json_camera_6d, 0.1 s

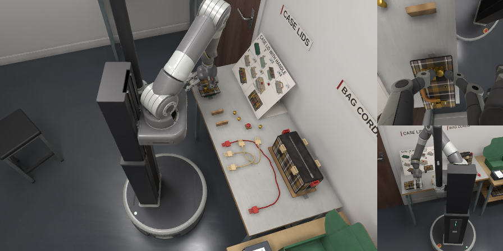R 104 -232 1656, 1 55 84, -100 8 -4, 20, tips 0 -23 176, 30 124 157, 0 21 178, -30 125 157. Base. Camera 2164, -1 -54 -84
{"arm": {"position": [0.104, -0.232, 1.656], "rotation": [0.087, 0.833, -0.546, -0.996, 0.079, -0.039], "gripper": 0.020, "thumb": [0.000, -0.023, 0.176], "index": [0.030, 0.124, 0.157], "middle": [0.000, 0.021, 0.178], "ring": [-0.030, 0.125, 0.157]}, "base": [0.000, 0.000, 0.000]}

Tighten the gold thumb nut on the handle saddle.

{"arm": {"position": [0.104, -0.231, 1.657], "rotation": [0.500, 0.722, -0.478, -0.866, 0.424, -0.265], "gripper": 0.020, "thumb": [0.000, -0.023, 0.176], "index": [0.030, 0.124, 0.157], "middle": [0.000, 0.020, 0.178], "ring": [-0.030, 0.125, 0.157]}, "base": [0.000, 0.000, 0.000]}
